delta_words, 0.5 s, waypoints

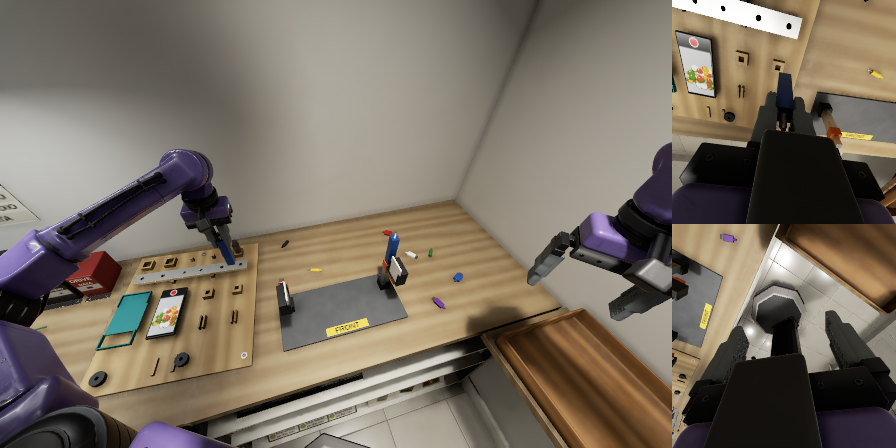R 363 326 197, 0 100 0, 84 0 -55, 94. L -297 463 427, -1 100 1, 97 0 23, 19. Base. Camera 683, 0 69 73, 100 0 0

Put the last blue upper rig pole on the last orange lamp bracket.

R right 1 tipaway 0 L right 129 up 47 near 63 ccw 2 close 19 B500500500
